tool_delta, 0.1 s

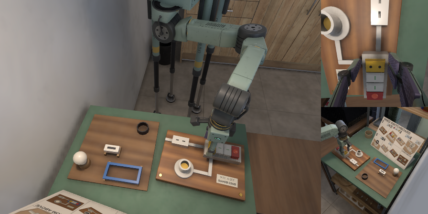R 168 615 295, -1 100 -1, 23 1 97, 55. Base. Camera 1476, -1 80 60, 100 1 0

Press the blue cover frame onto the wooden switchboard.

R527489480511497499517 B500500500
